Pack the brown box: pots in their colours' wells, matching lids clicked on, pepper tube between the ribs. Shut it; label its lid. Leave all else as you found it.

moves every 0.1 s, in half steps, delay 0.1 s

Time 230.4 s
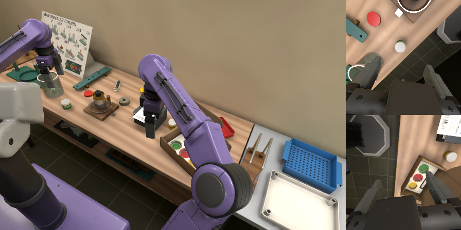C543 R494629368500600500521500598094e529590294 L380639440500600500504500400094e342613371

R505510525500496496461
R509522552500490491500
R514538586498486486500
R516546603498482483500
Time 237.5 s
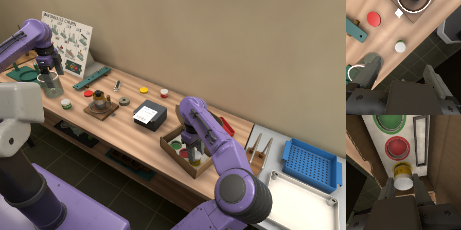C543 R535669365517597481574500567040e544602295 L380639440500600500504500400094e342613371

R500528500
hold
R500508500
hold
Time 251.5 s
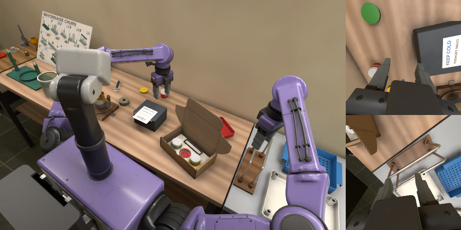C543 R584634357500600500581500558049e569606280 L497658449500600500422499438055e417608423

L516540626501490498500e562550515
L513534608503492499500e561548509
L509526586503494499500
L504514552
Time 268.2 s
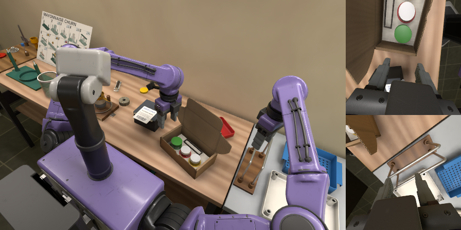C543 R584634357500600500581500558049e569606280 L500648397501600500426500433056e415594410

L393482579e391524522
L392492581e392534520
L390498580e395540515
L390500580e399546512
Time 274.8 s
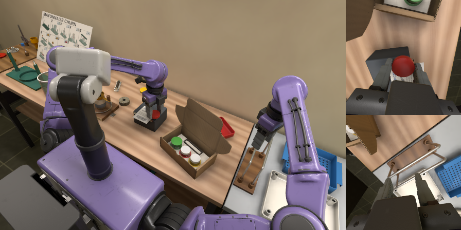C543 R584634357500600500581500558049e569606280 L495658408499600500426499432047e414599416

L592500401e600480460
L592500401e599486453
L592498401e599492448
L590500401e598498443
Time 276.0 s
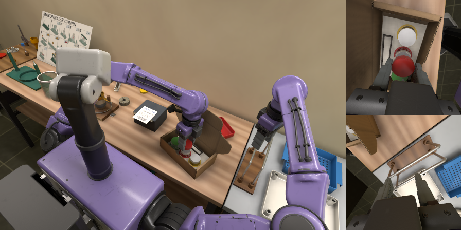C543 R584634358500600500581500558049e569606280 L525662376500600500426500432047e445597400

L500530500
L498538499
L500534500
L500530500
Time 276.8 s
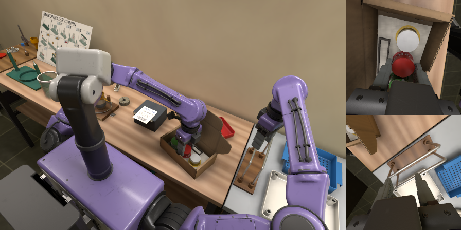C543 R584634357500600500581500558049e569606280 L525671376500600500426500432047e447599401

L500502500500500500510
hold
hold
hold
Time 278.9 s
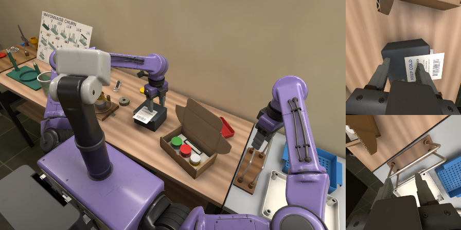C543 R584634357500600500581500558049e569606280 L491658427500600499426500432057e407605421

L457500624e484528518
L459500625e491528518
L459500625e498526517
L460500624e505526516
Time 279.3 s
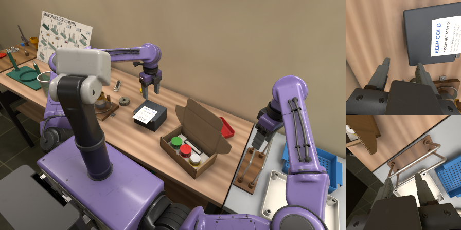C543 R584634357500600500581500558049e569606280 L482658452500600499426500432057e403611425

L460500624
L459504621
L462522616
L468544600
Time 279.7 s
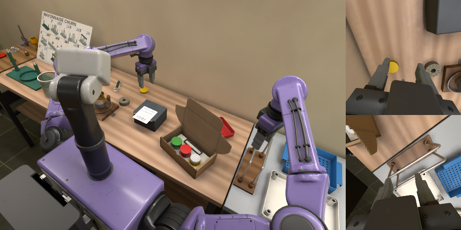C543 R584634357500600500581500558049e569606280 L475658473500600499426499432057e406615428

L477560569
L489562537
L497542514503502499500
L501520503
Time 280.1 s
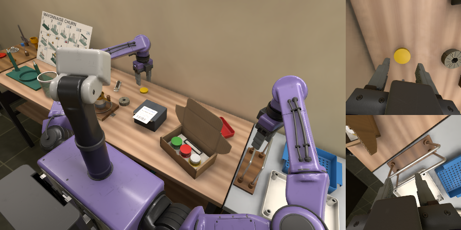C543 R584634358500600500581500558049e569606280 L471667485500600499426499432057e408620430

hold
hold
hold
L500524500500500500505e495514506
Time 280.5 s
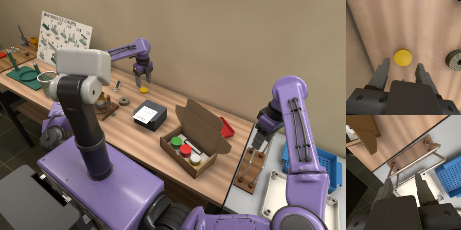C543 R584634357500600500581500558049e569606280 L471669485500600500426500433057e407621430

L498548499e490526511
L498564499
L499560502
L500538500
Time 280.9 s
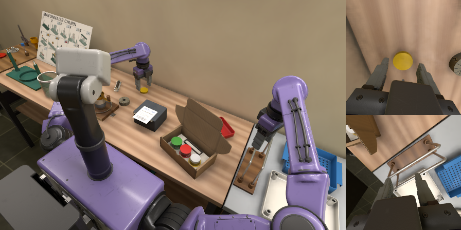C543 R584634358500600500581500558049e569606280 L470677485500600500426500433062e406625432

L500520500
hold
L500500500
hold
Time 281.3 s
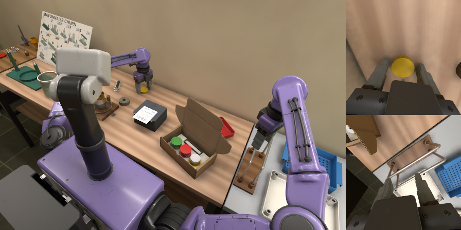C543 R584634357500600500581500558049e569606280 L471681485500600500426500433062e405626432

L500498500500500500482
hold
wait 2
L500496500
L500474500
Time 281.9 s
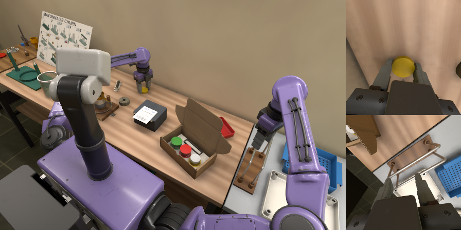C543 R584634357500600500581500558049e569606280 L471681485500600500426500433047e405626432

L500448500
L500426500
L500418496
L505416487
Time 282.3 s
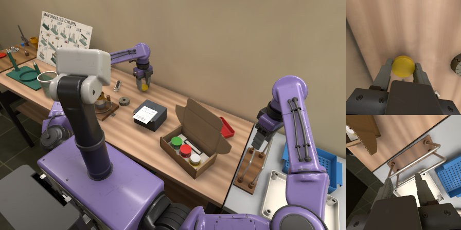C543 R584634357500600500581500558049e569606280 L470672485500600500426500433047e407622430

L508422472
L520440440e492468485
L529462409e481472485
L537482386e474474484
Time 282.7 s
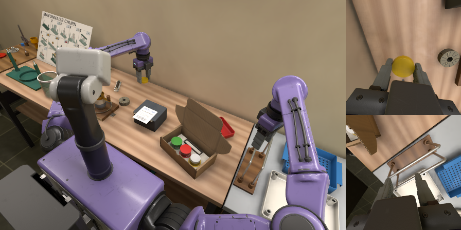C543 R584634358500600500581500558049e569606280 L472660481500600500426500433047e407617428

L539492378e479474484
L541498375e486474484
L542500373e495474484
L543502371e504472484
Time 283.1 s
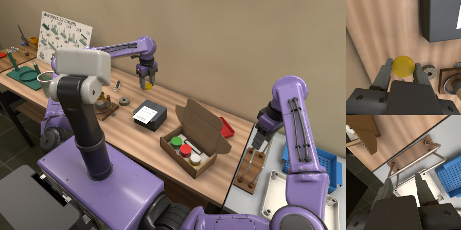C543 R584633357500600500581500558049e569606280 L479657460500600501426501433047e403612425

L543502371e511472483
L542502373e518470482
L542500373e526470480
L542500373e532468478
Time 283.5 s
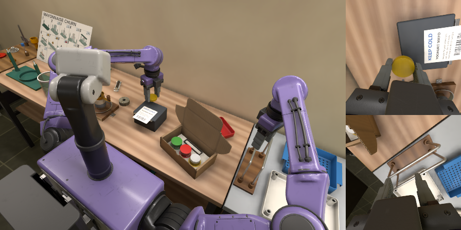C543 R584634357500600500581500558049e569606280 L488657435500600501426500433047e406606421

L544500372e540468476
L548502374e550468474
L553504377e559470470
L560506380e569474466
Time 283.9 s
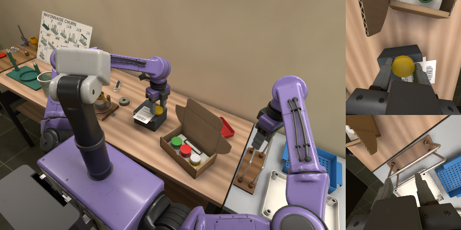C543 R584634357500600500581500558049e569606280 L496657413500600501426500433047e414600417

L569508385e580478463
L577508391e589482459
L583510397e597488453
L587512399e599496448
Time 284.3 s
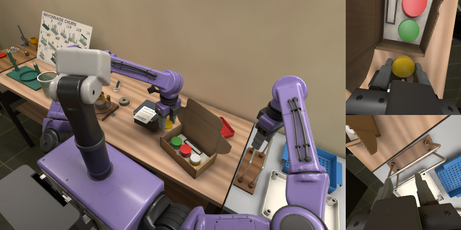C543 R584633357500600500581500558049e569606280 L506659396500600501426500433047e425597412

L590514401e601504445
L592512401e600510439
L589512407e595516435
L577510418e581518441
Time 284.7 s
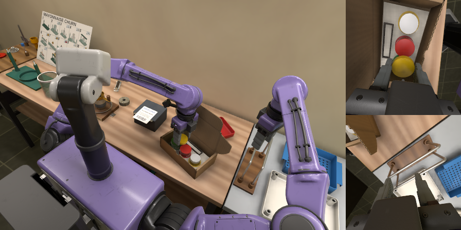C543 R584634357500600500581500558049e569606280 L524661376499600500426500433047e447597399

L560508437
L536504462
L517502484
hold
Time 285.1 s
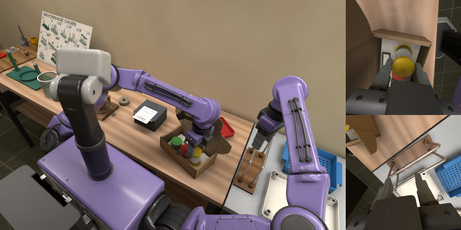C543 R585634357500600500581500558049e569606280 L534662366499600500426500433047e455599392

hold
hold
L500516500
L500530500
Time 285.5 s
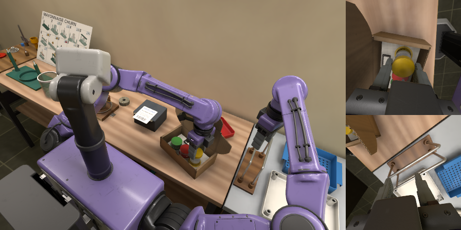C543 R584634357500600500581500558049e569606280 L534662366500600500426500433047e455599392

L497538501
L499534502
L499530502
L500526500
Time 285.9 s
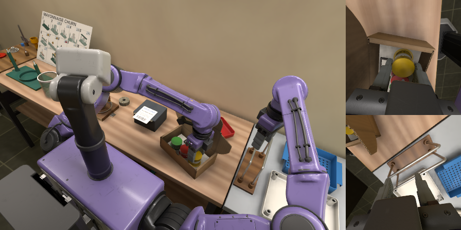C543 R584634357500600500581500558049e569606280 L534668366500600500426500433047e456600393

L498518499
hold
hold
L500502500
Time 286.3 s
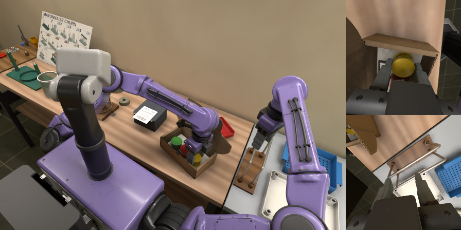C543 R584634357500600500581500558049e569606280 L534671366500600500426500433047e456601394

hold
L500502500500500500510
hold
hold
hold
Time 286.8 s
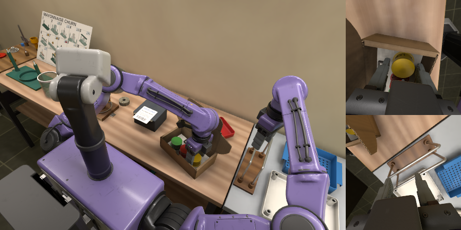C543 R584634357500600500581500558049e569606280 L534672366500600500426500433057e456601394

L500496500
L500486500
L500474500
L500466500
L498468499
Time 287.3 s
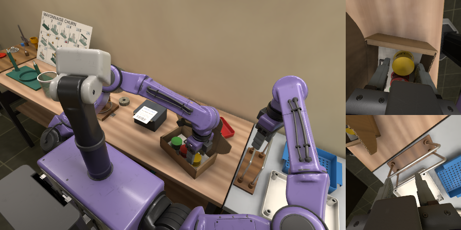C543 R584634357500600500581500558049e569606280 L534669366500600500426500433057e456601393

L498480499
hold
L500498500
hold
hold
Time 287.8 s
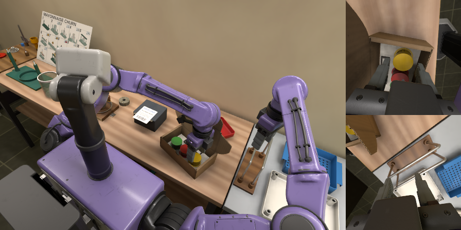C543 R584634357500600500581500558049e569606280 L534665366500600500426500433057e455600393

L500500500500500500465
hold
hold
hold
L500502500
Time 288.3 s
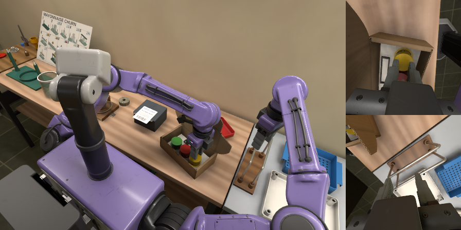C543 R584634357500600500581500558049e569606280 L534665366500600500426500433022e455600392

L498518499e505510507
L498534499
L499546502
L499544502
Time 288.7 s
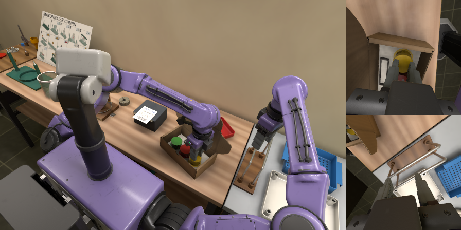C543 R584634357500600500581500558049e569606280 L534669366500600500426500433022e456601394

L499538502
hold
L499538502500500504500
hold
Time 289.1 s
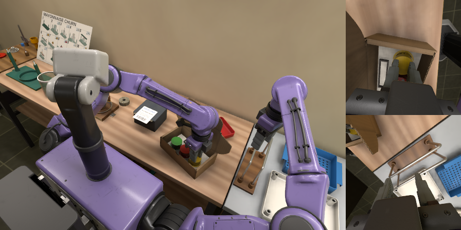C543 R584633357500600500581499558049e569606279 L534669366501600500426501433022e456601394

hold
L499514502
L497490505
L478476525
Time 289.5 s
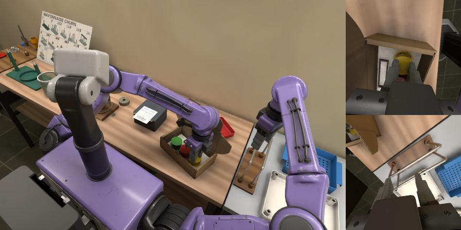C543 R584634357500600500581500558049e569606280 L534669366500600500426500433022e456601393

L458468546
L447478554e446482546
L453498547
L473524531
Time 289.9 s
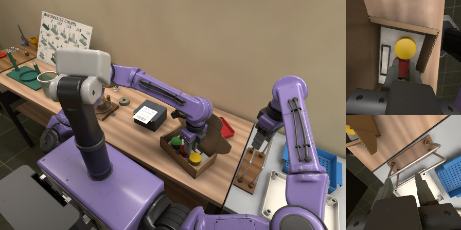C543 R584633357500600500581500558049e569606280 L526665374500600500426500433022e448598400

L487538516
L498544504
L497540501
L497538501
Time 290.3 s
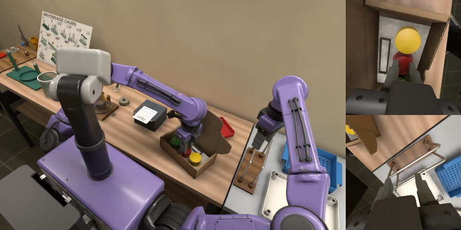C543 R584633357500600500581500558049e569606280 L525669375501600500426501433022e447599402

hold
hold
hold
hold
L499512502
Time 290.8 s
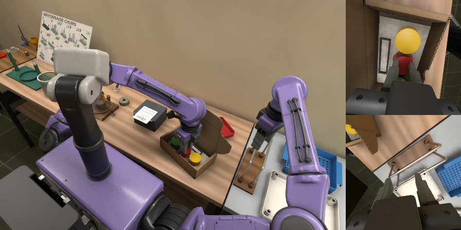C543 R584633357500600500581500558049e570606279 L525669375501600500426501433022e447599402

L495490504
L478476525
L459466544e451490529
L449476555
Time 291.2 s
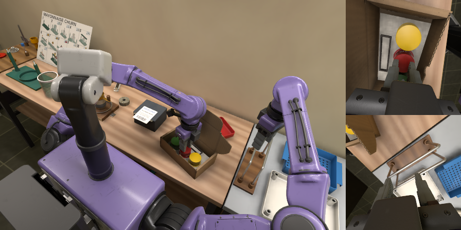C543 R585634357500600500581500558049e569606280 L523667378500600500426500433022e445598402

L454500548
L472524533
L488538514
L498544504
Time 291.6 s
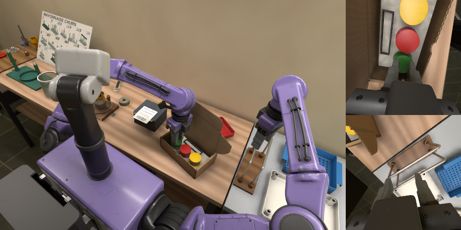C543 R584633358500600500581500558049e569606280 L516667385500600500426500433022e437598407

L500542500
L500538500
hold
hold
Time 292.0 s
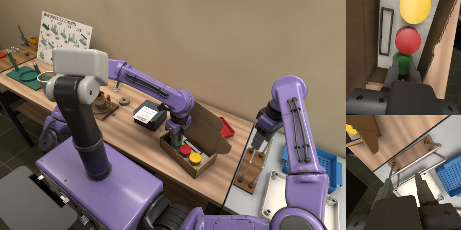C543 R584633357500600500581499558049e570606279 L516669385501600501426501433022e437598408

hold
hold
L499504502
L495472506e489494499
L477444526499494502500e462486503
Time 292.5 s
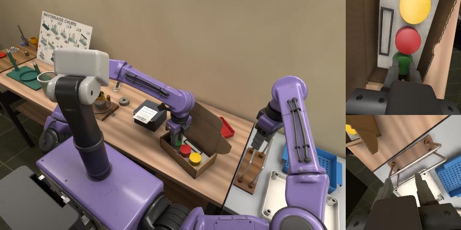C543 R584634357500600500581500558049e569606280 L516669385500600500426500433022e437598408

L456422549498488499500e435480511
L430440574500482500500e415484521
L416470591500478500500e404496529
L409494601500476500500e397506532
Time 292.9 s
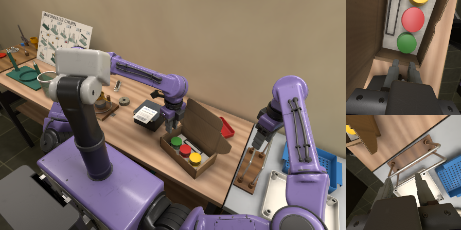C543 R584633357500600500581500558049e569606280 L507658394500600500431500428022e427596410

L409500606500476500500e397514529
L405500604501476503500e401518525
L405500604501476503500e407524519
L405500604501476503500e409528514
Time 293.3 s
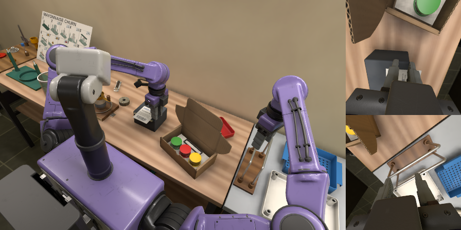C543 R584633357500600500581500558049e569606280 L489658415500600500444500417022e405599416

L409502606502476501500e413532511
L409504606502476501500e421534508
L412506608502476501500e428536508
L414510608501476503500
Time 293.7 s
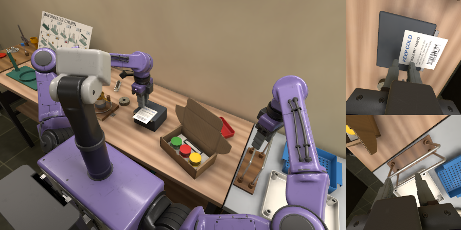C543 R584633357500600500581500558049e569606280 L473659433501600500457500410022e390605417

L417514612501476503500
L420518614501476503500
L424520616500476500500e466538509
L425522617502476501500e476538512
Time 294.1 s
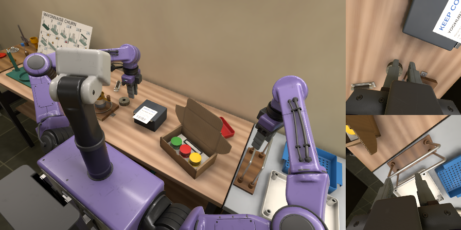C543 R584633357500600500581500558049e569606280 L460661450500600500468500405022e383610418

L425524617502476501500e482534513
L425522617502476501500e491528513
L425522617502476501500e499524515
L425522617502476501500e508522515
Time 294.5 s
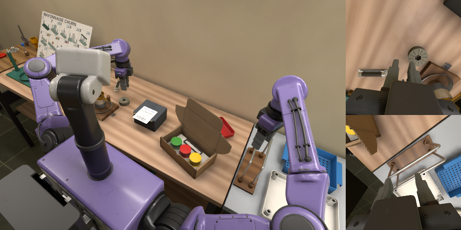C543 R584633357500600500581500558049e569606280 L447665470501600499482499402022e380616420

L426522615502476501500e516520517
L436520600502480501500
L449514580502484501500
L470508548
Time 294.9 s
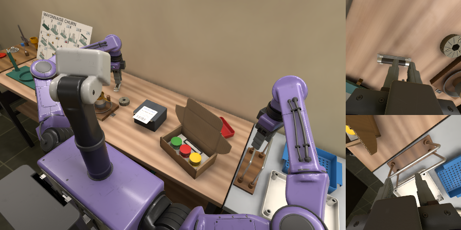C543 R584633358500600500581500558049e569606280 L434669490500600499497499400022e383620424

L486502522
hold
hold
L500500500502500501540
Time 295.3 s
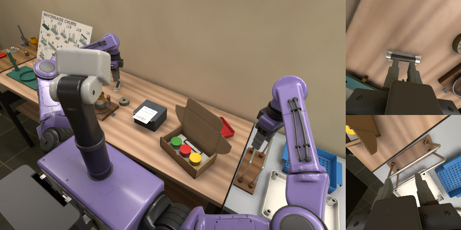C543 R584634357500600500581500558049e569606280 L432669493500600500498500400022e384620424

L499502502500500500540
L499504502500500500540
L499508502500500500532
L500518500
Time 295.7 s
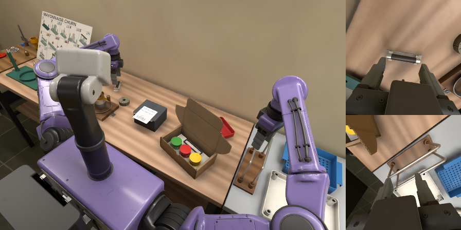C543 R584634357500600500581500558049e569606280 L432670493500600500498500400094e384620424

L500528500
L500532500
L500530500
L500526500
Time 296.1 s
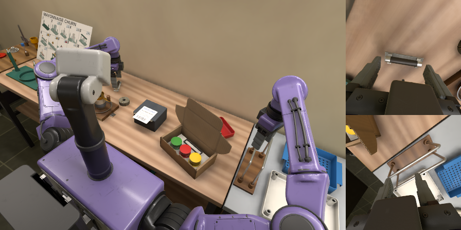C543 R584634357500600500581500558049e569606280 L432675493500600500498500400094e383621425

L501524498
L500516500
hold
L500502500
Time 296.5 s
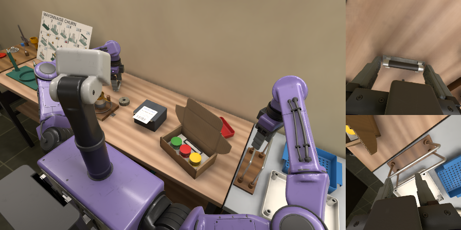C543 R584634357500600500581500558049e569606280 L432678493500600500498500400094e383623425

hold
hold
L500500500500500500489
hold
hold
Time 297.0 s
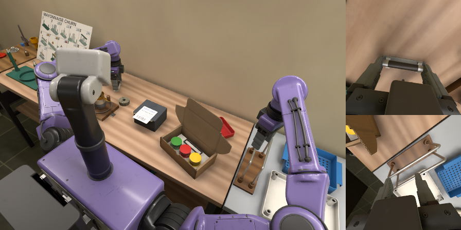C543 R584634357500600500581500558049e569606280 L432678493500600500498500400085e383623425

hold
L502486496
L505462491
L519444472501496498500
L537440443502490496500e482478482
L555448416501484494500e475478478
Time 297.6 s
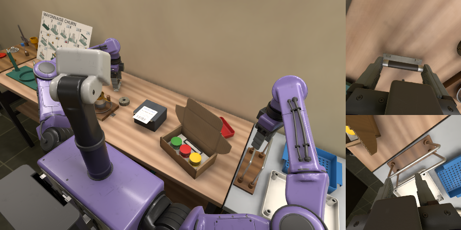C543 R584634358500600500581500558049e569606280 L433673491500600500499500400085e383621424

L563454402501482494500e475478475
L568460396501482494500e481474476
L570462392501482494500
L573462391501484494500
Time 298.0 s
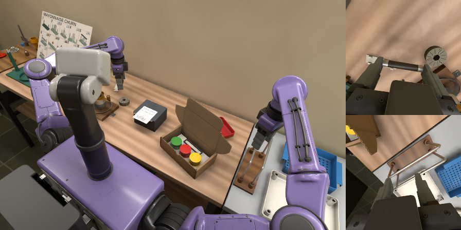C543 R584634357500600500581500558049e569606280 L445664474504600502510502401085e378615419

L571462390501484494500
L573464391502482492500e508464477
L573464391502482492500e514462478
L574466392500482491500e523458478
